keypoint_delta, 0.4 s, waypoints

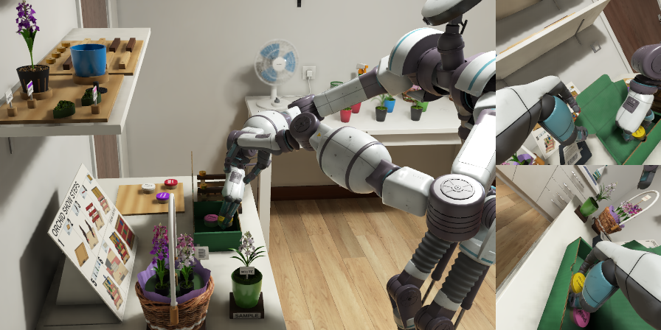R -62 890 1670, -29 96 3, -7 1 -100, 26, tips 21 25 153, 22 89 155, 9 55 79. L -20 671 1540, -42 90 10, 88 43 -22, 23, tips 22 -28 154, 22 -88 154, 9 -54 93. Base. Camera 936, 0 39 92, 100 -1 0

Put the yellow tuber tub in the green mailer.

R499523499498500485501500516t501510498i501490498m500500500 L500500500504502499496498501t500500500i500500500m500500500 B500500500
